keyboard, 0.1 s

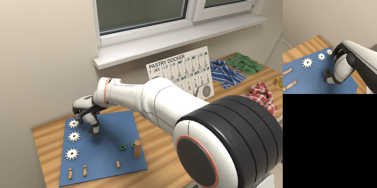R -207 633 506, -6 99 -9, -71 2 70, 32, tips 22 29 159, 22 104 161, 9 62 105, -14 57 94, -30 55 85. Base. Camera 725, 3 65 76, 100 -4 0

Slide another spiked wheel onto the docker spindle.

> a16 f12 s3 q1 x1
